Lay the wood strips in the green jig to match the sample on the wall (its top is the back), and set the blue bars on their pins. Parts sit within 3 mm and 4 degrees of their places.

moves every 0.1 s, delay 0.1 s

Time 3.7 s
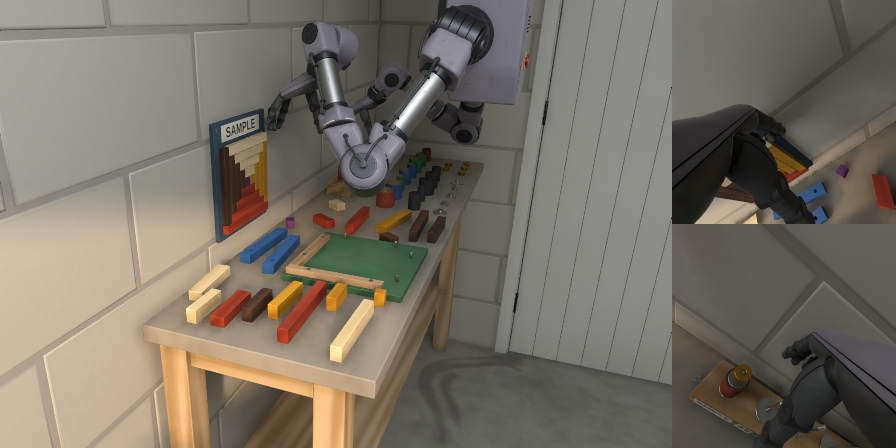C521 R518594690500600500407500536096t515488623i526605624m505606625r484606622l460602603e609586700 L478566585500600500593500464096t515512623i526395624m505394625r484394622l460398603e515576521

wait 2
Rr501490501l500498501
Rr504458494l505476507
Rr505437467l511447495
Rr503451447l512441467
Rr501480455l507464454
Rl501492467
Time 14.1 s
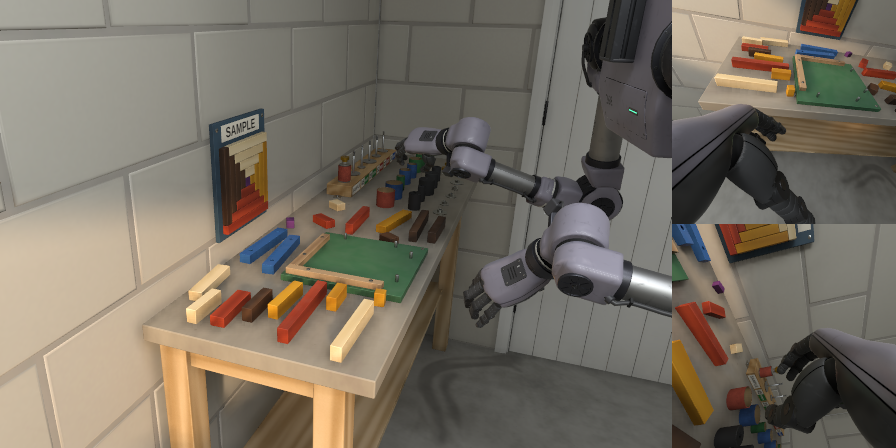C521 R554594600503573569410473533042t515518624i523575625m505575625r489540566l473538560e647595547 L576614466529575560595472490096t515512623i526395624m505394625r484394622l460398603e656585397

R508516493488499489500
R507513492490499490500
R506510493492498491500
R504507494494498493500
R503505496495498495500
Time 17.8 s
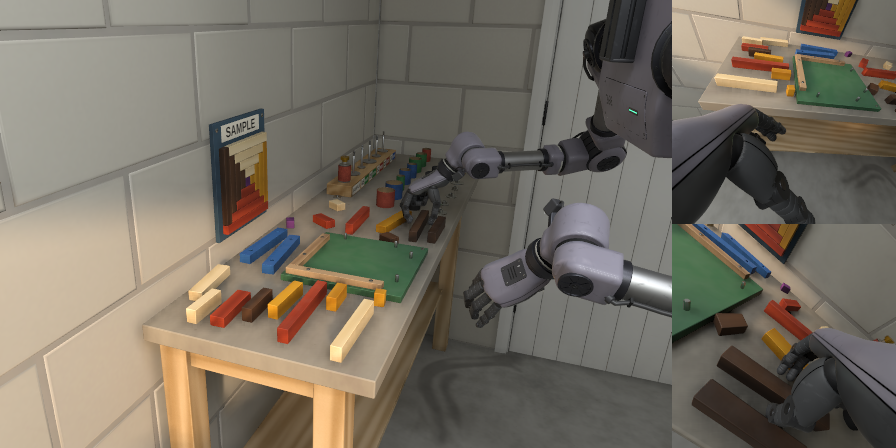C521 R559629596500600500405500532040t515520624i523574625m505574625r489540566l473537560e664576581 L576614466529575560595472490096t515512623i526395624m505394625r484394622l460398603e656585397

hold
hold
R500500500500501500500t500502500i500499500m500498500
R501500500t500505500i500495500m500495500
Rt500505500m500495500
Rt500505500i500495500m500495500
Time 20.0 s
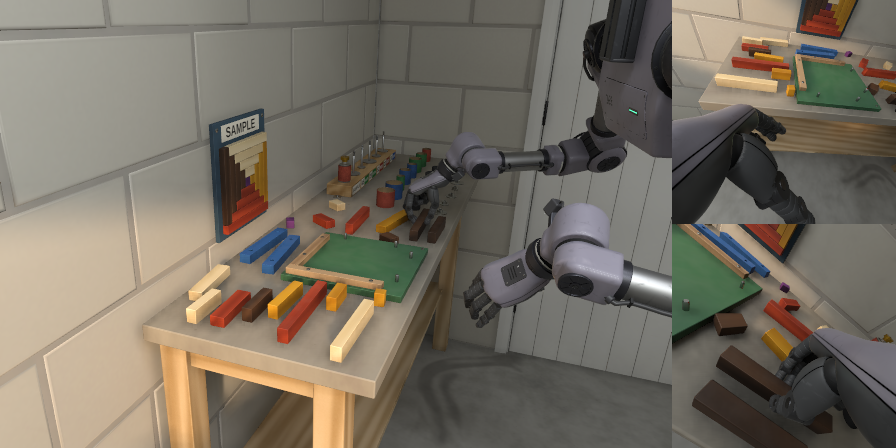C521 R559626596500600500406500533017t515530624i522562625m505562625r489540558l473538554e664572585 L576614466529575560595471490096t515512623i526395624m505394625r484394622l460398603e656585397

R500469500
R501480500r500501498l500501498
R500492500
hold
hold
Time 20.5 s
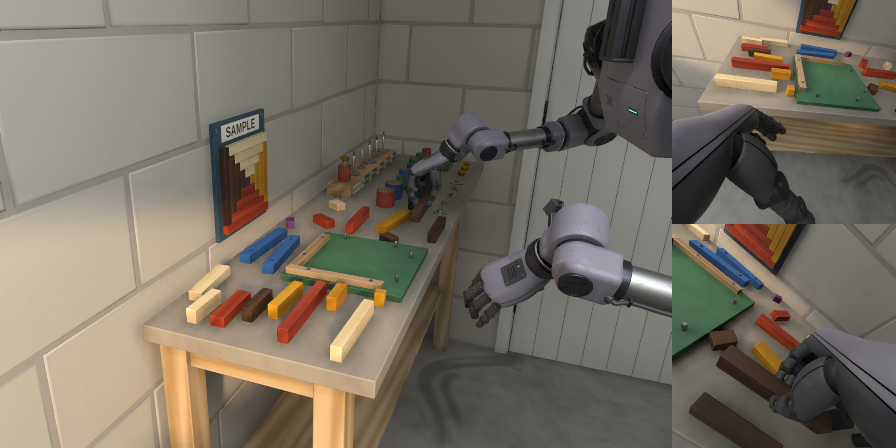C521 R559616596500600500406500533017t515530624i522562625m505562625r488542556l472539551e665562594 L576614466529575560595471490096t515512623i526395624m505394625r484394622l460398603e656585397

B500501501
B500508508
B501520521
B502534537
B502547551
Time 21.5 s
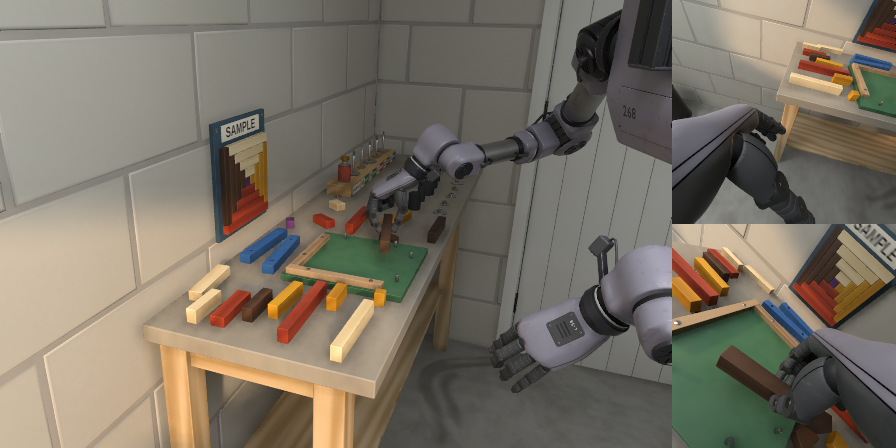C521 R526616536500600500400500507017t515530624i522562625m505562625r488542556l472539551e625563558 L576614416512575565595472516096t515512623i526395624m505394625r484394622l460398603e674585367

B501549554
B501538543
B501525528
hold
hold
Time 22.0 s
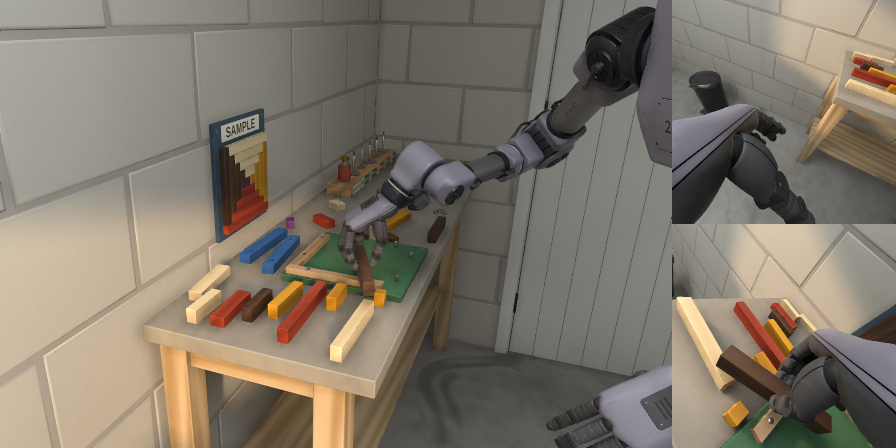C521 R515616497500600500400500491017t515530624i522562625m505562625r488542556l472539551e611563539 L583614386502575566591472530096t515512623i526395624m505394625r484394622l460398603e685585356

hold
hold
hold
hold
R491500509500495500500
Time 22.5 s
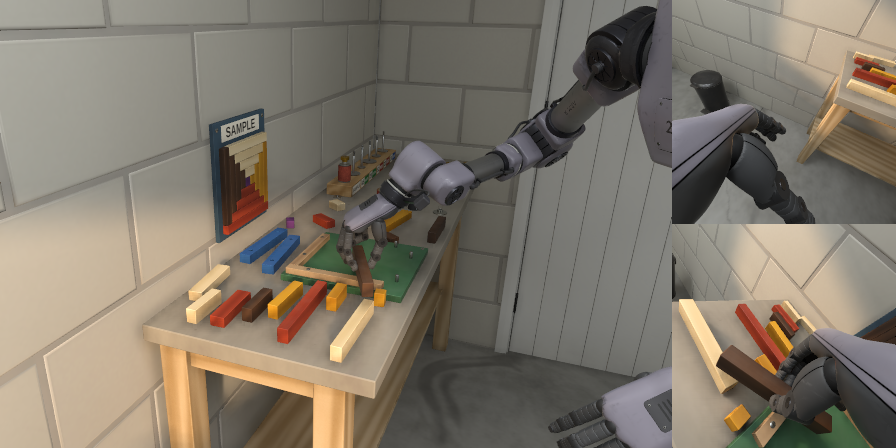C521 R515616498500600500400500491017t515530624i522562625m505562625r488542556l472539551e611563540 L583614387502575566591472530096t515512623i526395624m505394625r484394622l460398603e685585356

R482501519500488500500
R472500530500480500500
R468500536500474501500
R471499534499473503500
R477499529498475504500
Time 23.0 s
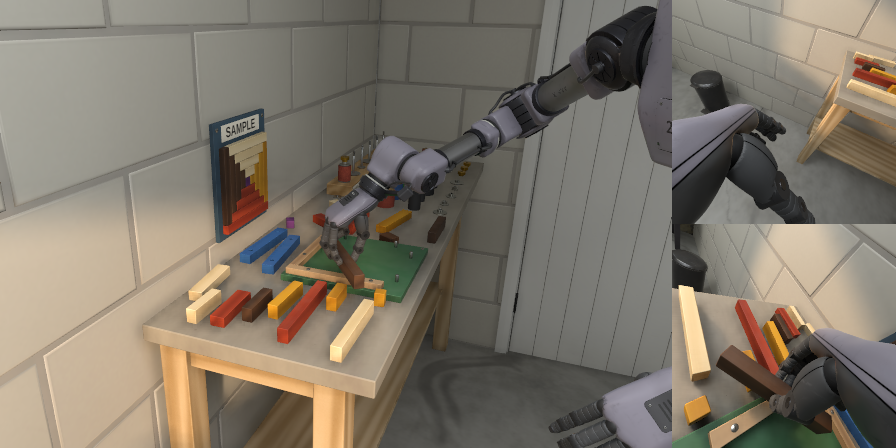C521 R503617511500600500408500461017t515530624i522562625m505562625r488542556l472539551e598543549 L583614387502575566591472530096t515512623i526395624m505394625r484394622l460398603e685585356

R486501523497476505500
R492501519495475506500
R499501516493474507500
R504500511490475509500
R510501507487476510500
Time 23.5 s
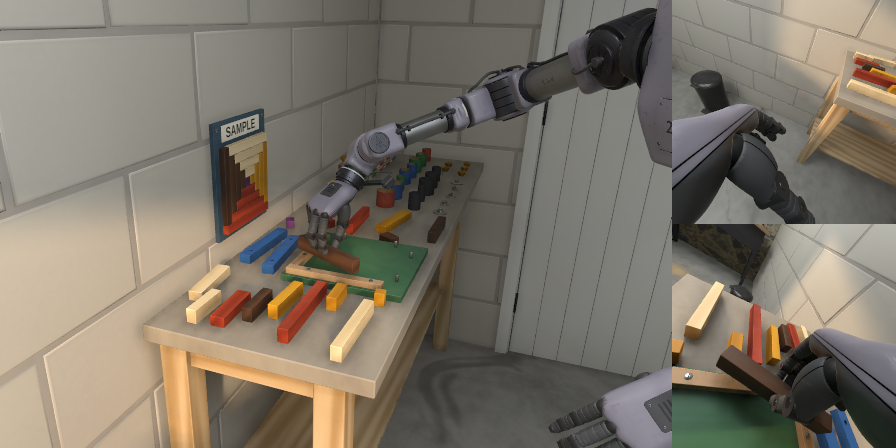C521 R498617521491599490434486426017t515530624i522562625m505562625r488542556l472539551e591541548 L583614387502575566591472530096t515512623i526395624m505394625r484394622l460398603e685585356

R515502503484477510500
R516506500483479509500
R515511499485484507500
R512515498488489504500
R508516498493493501500
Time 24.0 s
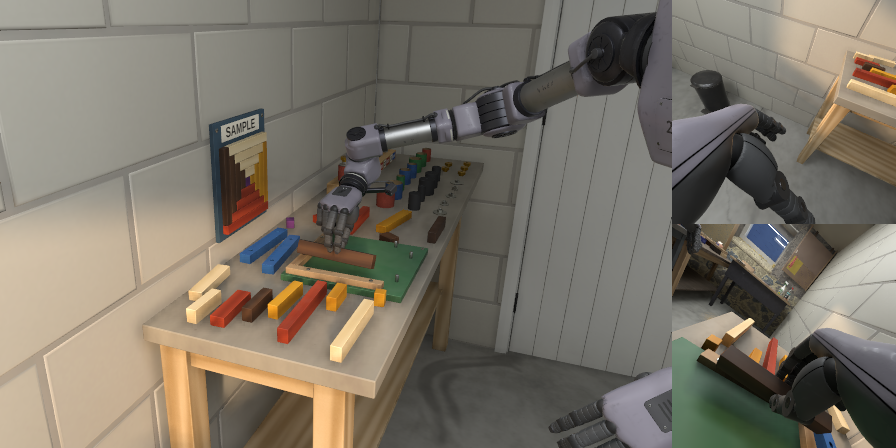C521 R504619522483590461466457416017t515530624i522562625m505562625r488542556l472539551e586553541 L583614387502575566591472530096t515512623i526395624m505394625r484394622l460398603e685585356

R503513498497497500500
R501507499
hold
R501500500
hold
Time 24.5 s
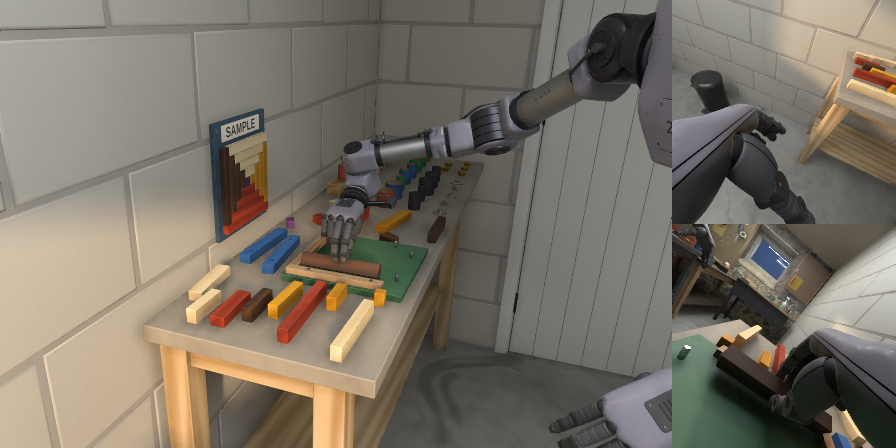C521 R506624521484588456470453417017t515530624i522562625m505562625r488542556l472539551e584556538 L583614387502575566591472530096t515512623i526395624m505394625r484394622l460398603e685585356

hold
hold
hold
R500500501
hold
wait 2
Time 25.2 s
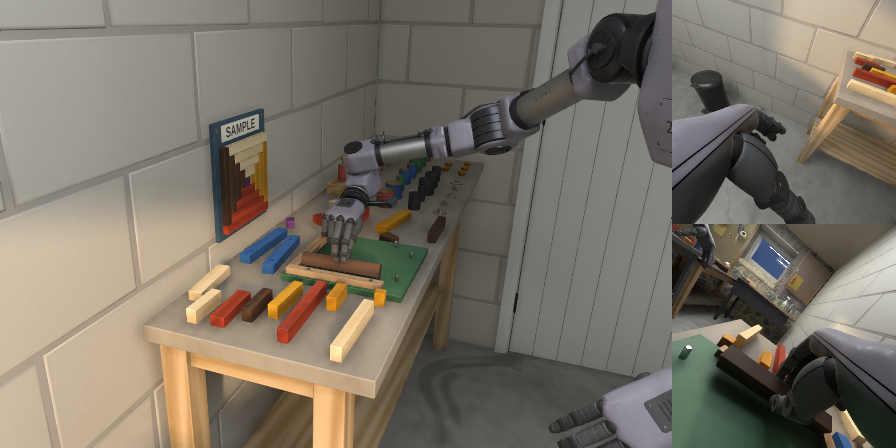C521 R506624521484588456470453417017t515530624i522562625m505562625r488542556l472539551e584556538 L583614387502575566591472530096t515512623i526395624m505394625r484394622l460398603e685585356

R498502501500499500500t500507498i500497499m500497499r500501500l500501500
R497503501t500501500i500499500m500499500r500501500l500501500
R497502500t500499500i500501500m500501500r500499500l500499500
R499500500r500499500l500499500
R500498500t500500499i500501500m500501500
R499497498499500500500t500499500i500501500m500501500
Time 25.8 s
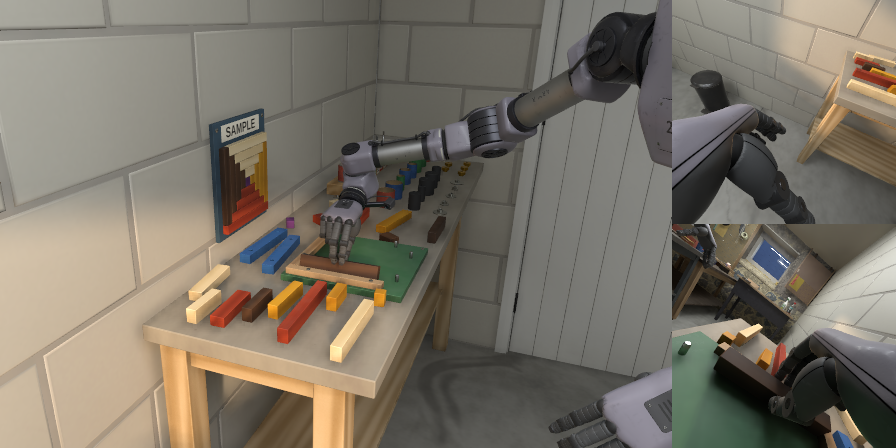C521 R505624521484588456471453417021t515528624i522564625m505564626r488542556l472539551e582557537 L583614387502575566591472530096t515512623i526395624m505394625r484394622l460398603e685585356

R499499496498500501500t500496500i500504500m500504500
R498501492496500501500t500494500i501507500m500507500r500499504l500499504
R497502491495500502500r500499507
R496501491495500502500r500499508l500499505
R497501493l500499505
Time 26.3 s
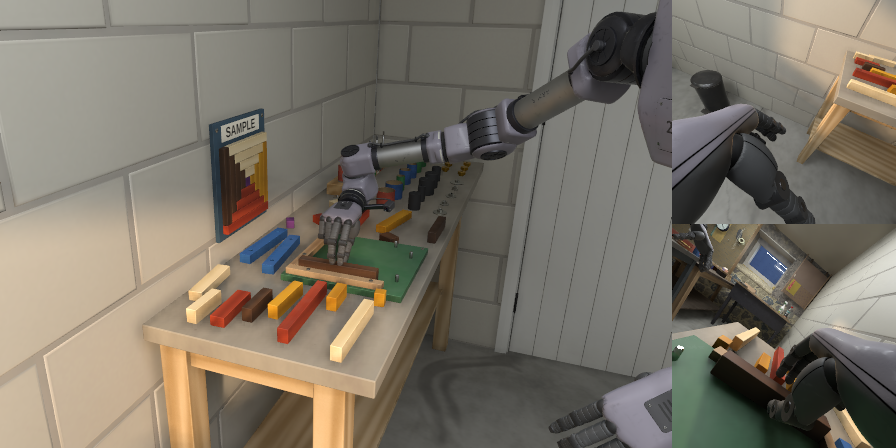C521 R504624518482585451472448419033t515523624i523570625m505570626r489540561l473538555e581559535 L583614387502575566591472530096t515512623i526395624m505394625r484394622l460398603e685585356

R498501495498500501500r500500503
Rr500500502l500500502
R499501498499500500500t500502500
Rt500503500
Rt500504500
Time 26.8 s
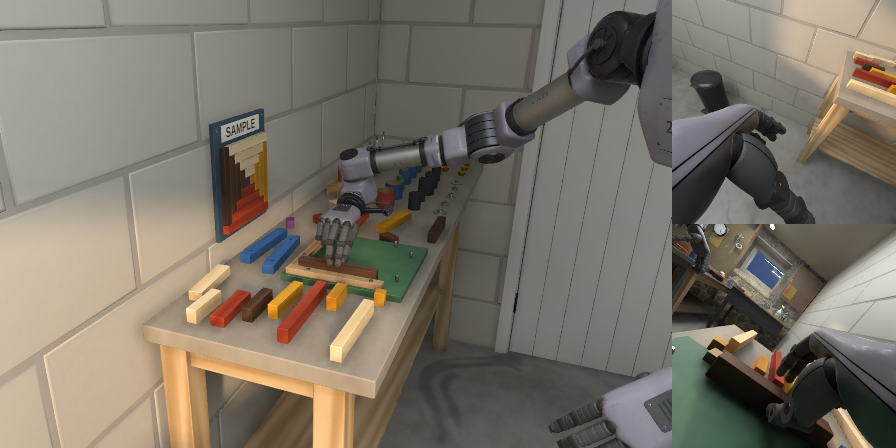C521 R503624517482584449472446421037t515520624i523571625m505571626r489540566l473537559e580560534 L583614387502575566591471530096t515512623i526395624m505394625r484394622l460398603e685585356

R500500499t500502500i500503500m500503500
R501498502t500498500i501506500m500506500
R501494506t501496500i501506500m500507500
R498485506501501500500
R491477503502504499500t500498500i500502500
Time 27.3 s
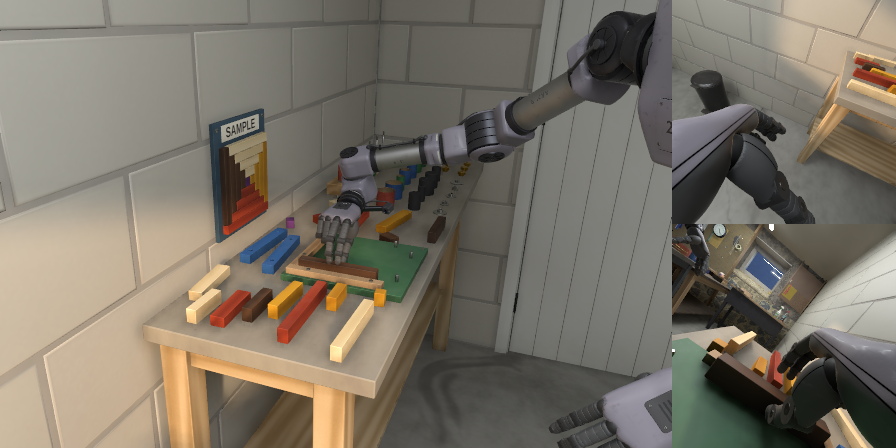C521 R503621518481584449472446421047t515516624i523577625m505578626r489540566l473537559e581558536 L583614387502575566591472530096t515512623i526395624m505394625r484394622l460398603e685585356

R477474499506513497500
R464477495509521495500
R461485491510526494500
R466495488510527493500
R475499485509525493500
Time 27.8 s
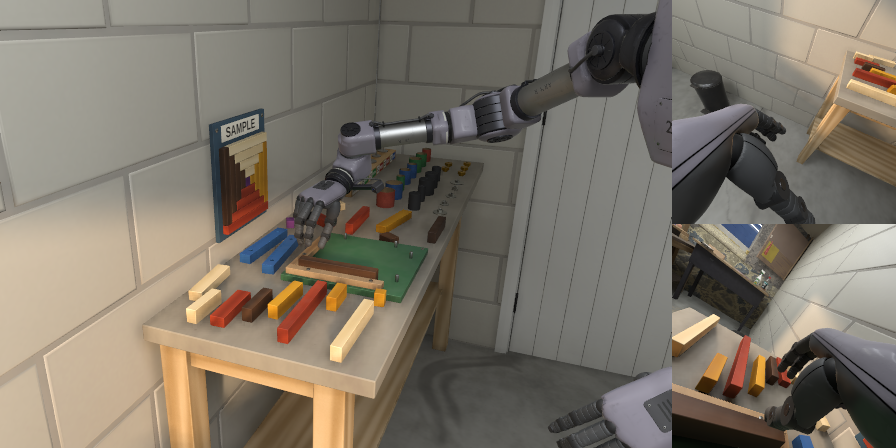C521 R487613517477593470441462429048t515516624i523578625m505579626r489540566l473537559e586551543 L583614387502575566591472530096t515512623i526395624m505394625r484394622l460398603e685585356

R481499483508523494500
R487499482507521494500
R491499479506521494500
R495499476505522493500
R500500472505524491500
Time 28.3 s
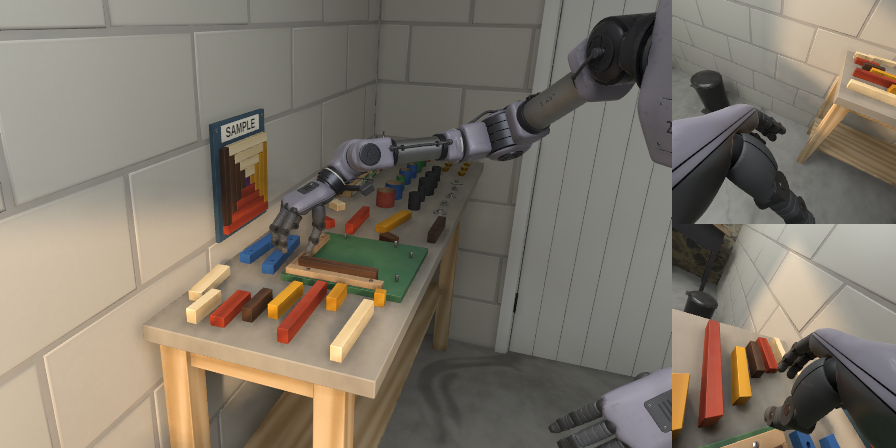C521 R481613508482598489414479453048t515516624i523578625m505579626r489540566l473537559e591563536 L583614387502575566591472530096t515512623i526395624m505394625r484394622l460398603e685585356

R506500466506527490500
R514500460505528489500
R521500456503528488500
R529500454502528487500
R535500451501527486500
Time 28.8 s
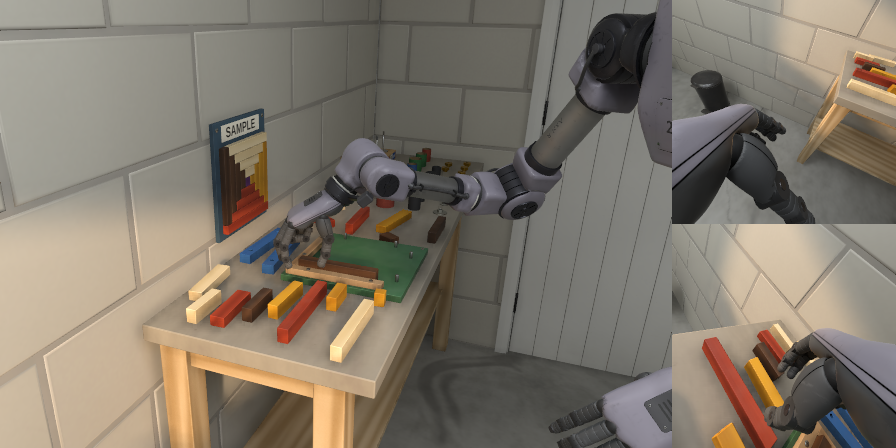C521 R490612488499600499400499498048t515516624i523578625m505579626r489540566l473537559e591587506 L583614387502575566591472530096t515512623i526395624m505394625r484394622l460398603e685585356

R540505450500525487500
R541512452499523488500
R536518461499518490500
R527521471499512493500
R516521485500506496500
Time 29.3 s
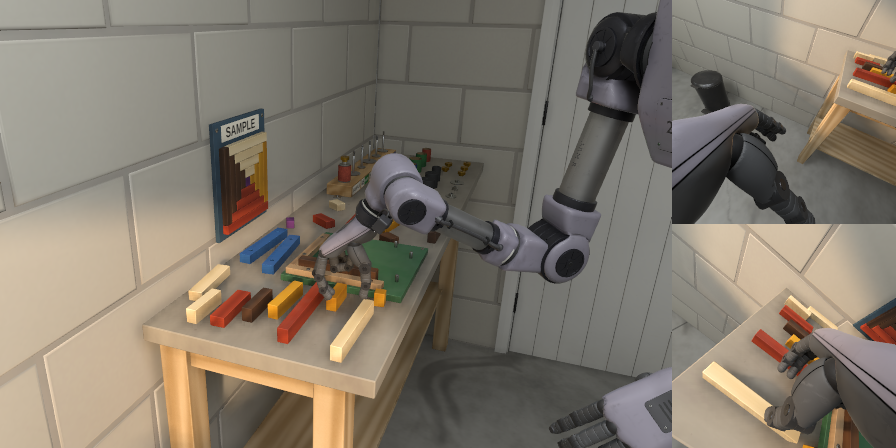C521 R508618466515599494407516533048t515516624i523578625m505579626r489540566l473537559e599597469 L583614387502575566591472530096t515512623i526395624m505394625r484394622l460398603e685585356

R507519493
R501512498500501499500
R500506500
hold
hold
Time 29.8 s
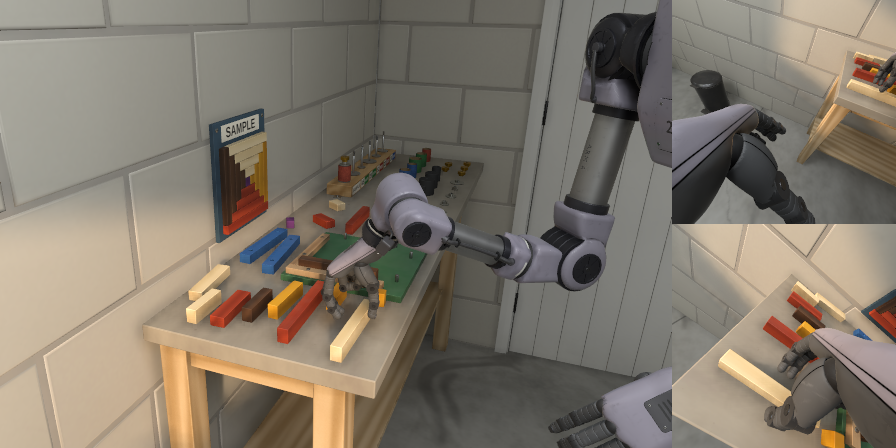C521 R510624465517598493408518535048t515516624i523578625m505579626r489540566l473537559e601597466 L583614387502575566591472530096t515512623i526395624m505394625r484394622l460398603e685585356

R500502500501500504500t500501500i500499500m500498500
R501504500503500508500t500505500i500496500m500495500
R502508499504501510500t500506500i500495500m500494500
R501509498504501511500i500495500m500494500
R500510499503501508500t500504500i500495500m500494500
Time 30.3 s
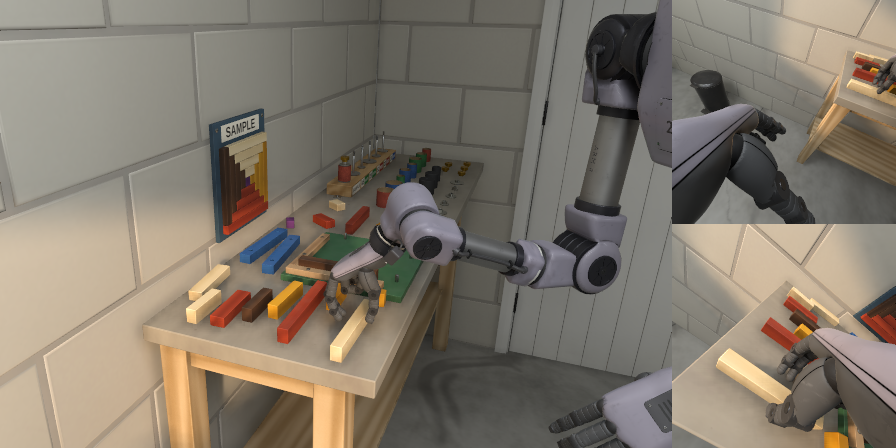C521 R510626465504600498407504537037t515521625i523573625m505572626r489540566l473537559e609597463 L583614387502575566591471530096t515512623i526395624m505394625r484394622l460398603e685585356

R501510500502501505500t500504500i500495500m500494500
R500507500t500504500i500495500m500494500
Rt500505500i500495500m500494500
Rt500505500i500495500m500494500
Rt500505500i499495500m500500499
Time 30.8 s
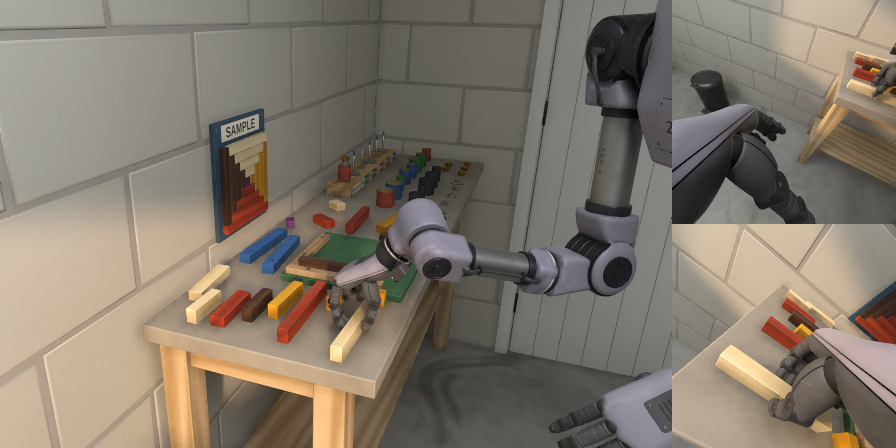C521 R510629465500600500407500538022t515527625i522565625m505563626r489540566l473537559e612597462 L583614387502575566591472530096t515512623i526395624m505394625r484394622l460398603e685585356

Rt500505500i499495500m500501499
Rt500499500i499494500
Rt500504499i500498499m500497500
Rt501509497i500496498m500495499r500500498l500500499
Rt501515496i500495498m500493498r500500497l500500497
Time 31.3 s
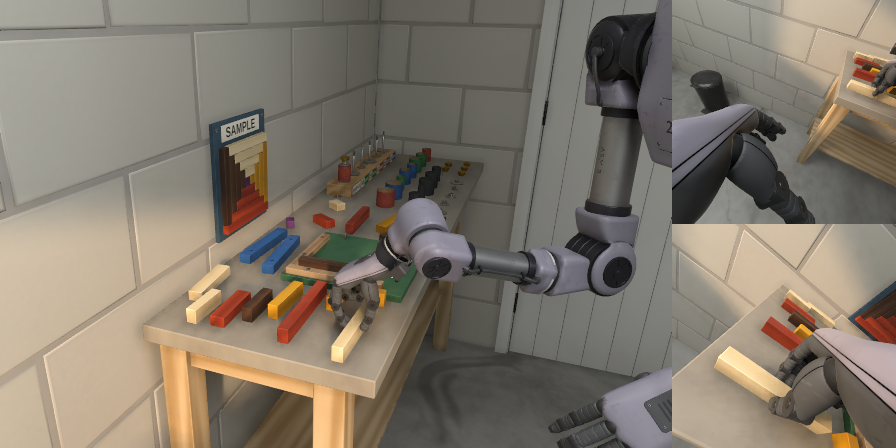C521 R510629464500600500407500538019t515529625i522562625m505562625r489540566l473537559e612597462 L583614387502575566591472530096t515512623i526395624m505394625r484394622l460398603e685585356

Rr500500497
Ri499493498r500500497l500500498
Rr500500497l500500498
R500498500r500500497l500500498
R500489500r500500497l500500498
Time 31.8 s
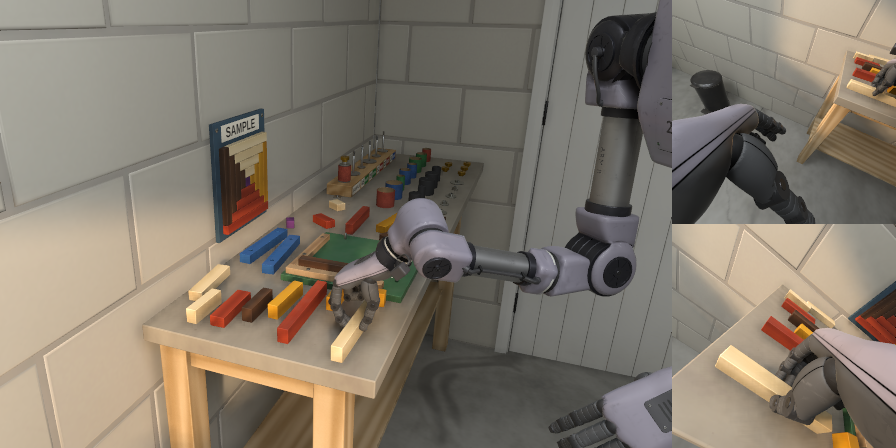C521 R510629464500600500407500538018t515530624i522562625m505562625r489540560l473537555e612597462 L583614387502575566591472530096t515512623i526395624m505394625r484394622l460398603e685585356

R498477500500499501500
R488463500501495504500t502513496r500501497l500501498
R478457500502491506500
R473464500503489507500
R475476500502489508500r500501499l500501499
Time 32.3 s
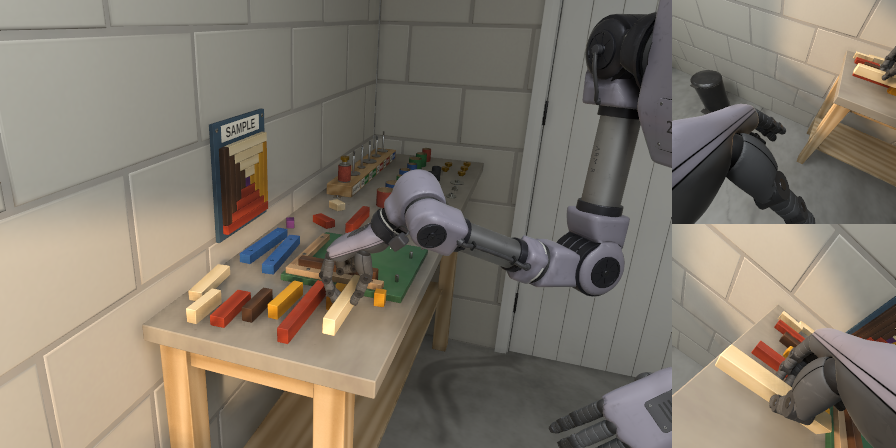C521 R502613465492600502404492527017t515530624i522562625m505562625r488541557l473538552e604597462 L583614387502575566591472530096t515512623i526395624m505394625r484394622l460398603e685585356

R481487500501492506500
R487491500501495504500
R493495500501497502500r500501500l500501499
hold
R500500500500500501500
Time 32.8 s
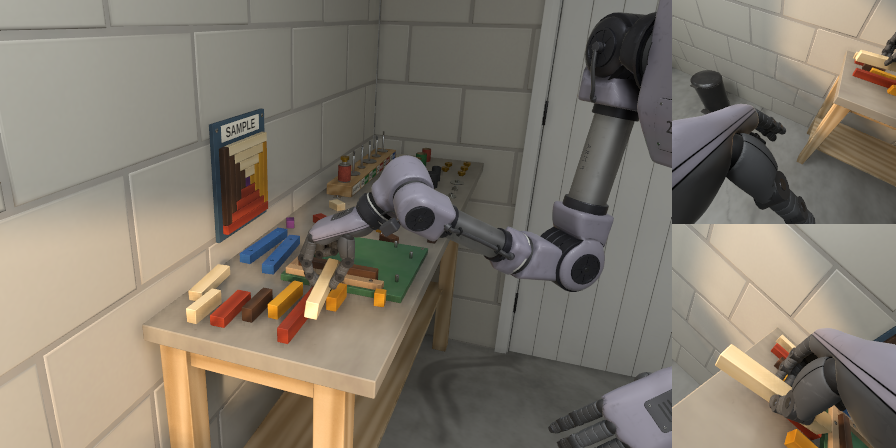C521 R496608465486599503403485518017t515530624i522562625m505562625r488543556l472540551e600597465 L583614387502575566591472530096t515512623i526395624m505394625r484394622l460398603e685585356

hold
R500500500
B500500499
B502500493
B505502481
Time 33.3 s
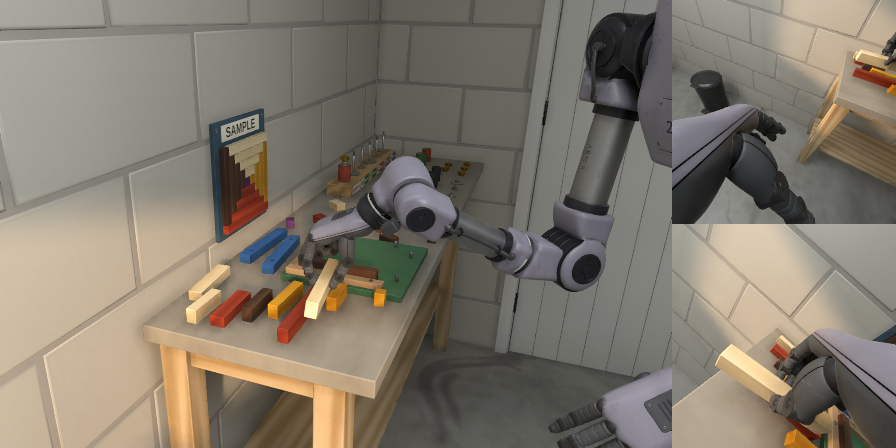C521 R496609465485599503403485519017t515530624i522562625m505562625r488543556l472540551e601597465 L583614387502575566591471529096t515512623i526395624m505394625r484394622l460398603e684585356

B509504467
B513506454
B517506443
B520507434
B522508426
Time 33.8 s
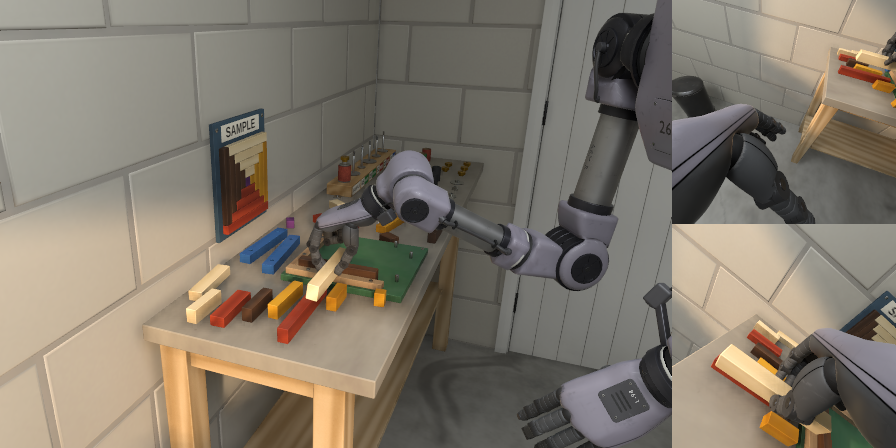C521 R500608485486599505408485536017t515530624i522562625m505562625r488543556l472540551e603597467 L572615393514575565595471513096t515512623i526395624m505394625r484394622l460398603e666585344

B522509424
Rt501512497m500493497 B522509422
B522508422
B522508424
B520507431
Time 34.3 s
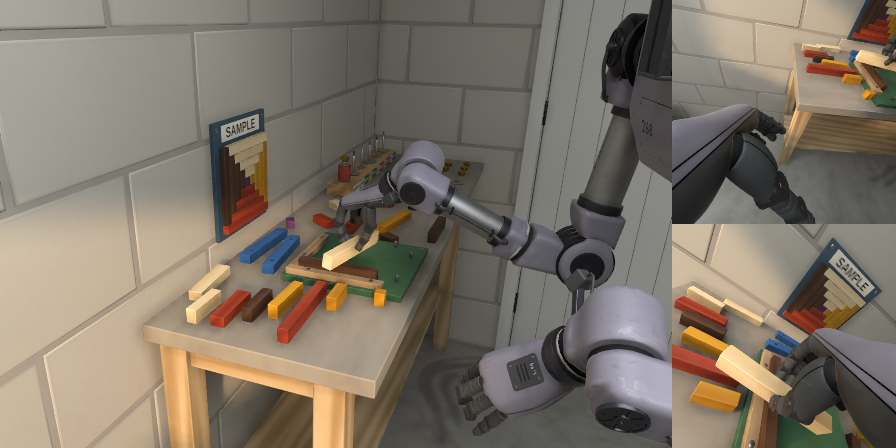C521 R513608513488599509421485560017t515530624i522562625m505562625r488543556l472540551e607597467 L556614405531575558595472487096t515512623i526395624m505394625r484394622l460398603e634585332

B518507439
B514506450
B511505461
B507503475
B503501489
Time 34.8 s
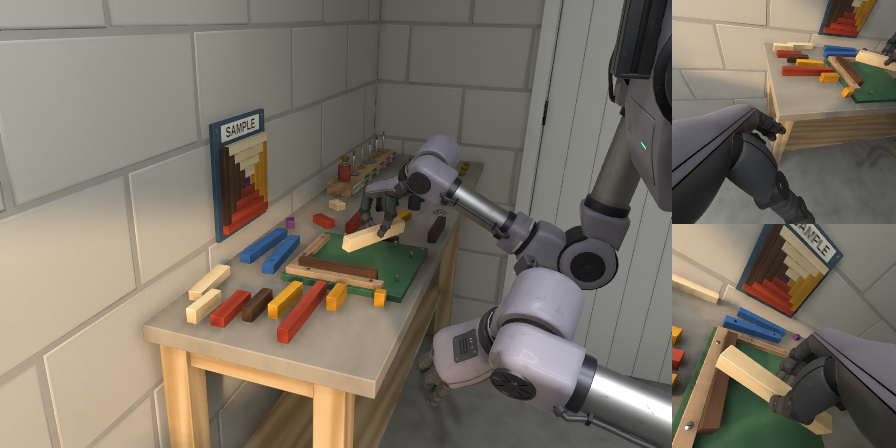C521 R524608528489599511432485572017t515530624i522562625m505562625r488543556l472540551e609597467 L549614414540575552591471471096t515512623i526395624m505394625r484394622l460398603e613585329

hold
hold
hold
hold
hold
R495495503502497501500
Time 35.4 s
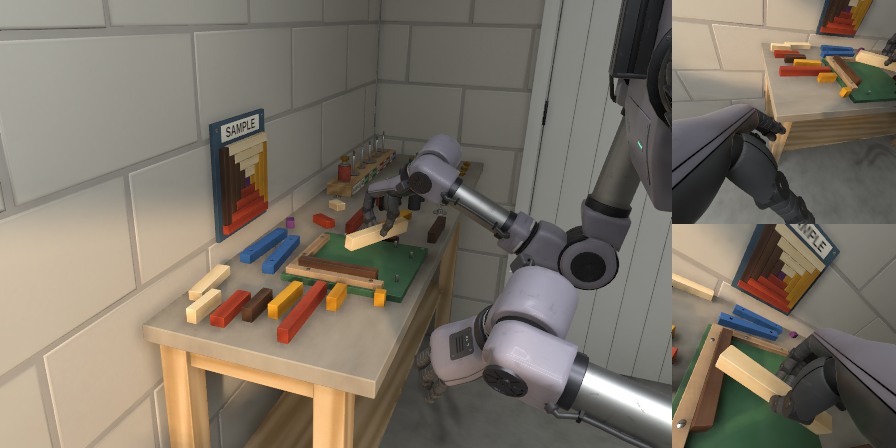C521 R524608528490599511433485572017t515530624i522562625m505562625r488543556l472540551e609597467 L549614414540575552591472471096t515512623i526395624m505394625r484394622l460398603e613585329

R488491508503493503500
R477492516506488507500
R469498523508483510500
R465504525508480512500
R463509527508479513500
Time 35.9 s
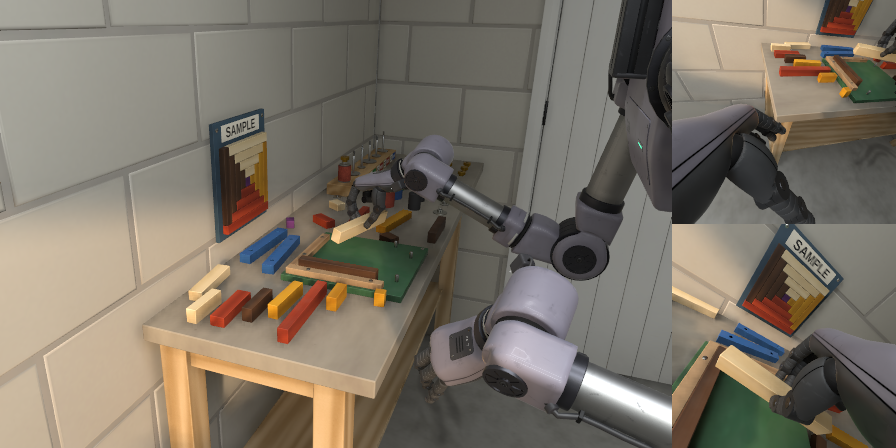C521 R512607537475595517421469552017t515530624i522562625m505562625r488543556l472540551e610596479 L549614414540575552591472471096t515512623i526395624m505394625r484394622l460398603e613585329

R466520525507481513500
R470530523505483512500
R481533515503489508500
R491529508502495505500
R497523502
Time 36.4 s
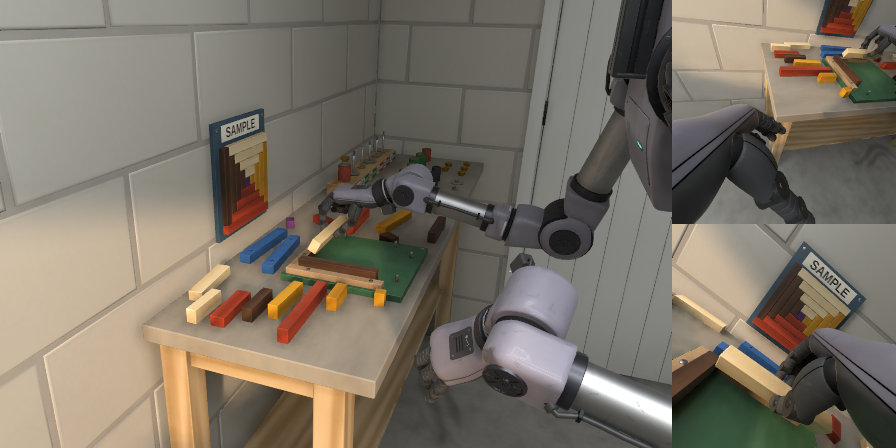C521 R498619546456588517417453530017t515530624i522562625m505562625r488543556l472540551e609593490 L549614414540575552591472471096t515512623i526395624m505394625r484394622l460398603e613585329

R499516500
R500508500
hold
hold
hold
